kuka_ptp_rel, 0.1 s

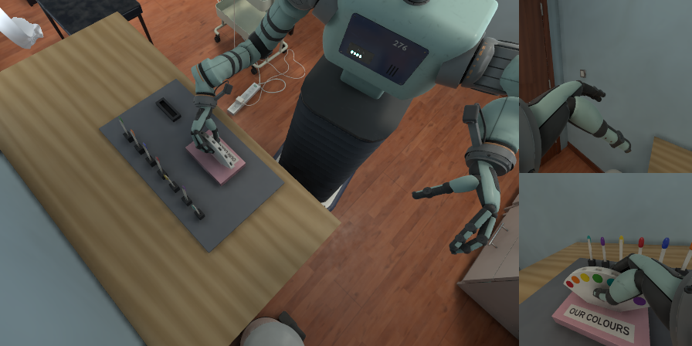R joints 0 22 12 119 76 -69 46, 450 -250 75, 22 75 -63, 97 -22 8, 9, tips 14 29 104, 17 50 106, 3 50 105. L joints -46 122 70 141 57 -80 172, 467 228 393, 72 -43 -54, -66 -67 -35, 81, tips 13 10 103, 18 -89 104, 3 -89 105. Torso joints 240. Base. Camera 736 29 829, -36 -16 -92, -55 83 8

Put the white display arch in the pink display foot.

R: GRIP(16.2)
R: SET_thumb({thumb_x 0.0, thumb_y -10.1, thumb_z 2.3})
R: SET_index({index_x -0.3, index_y 5.5, index_z 1.2})
R: SET_middle({middle_x -0.1, middle_y 4.5, middle_z 0.6})
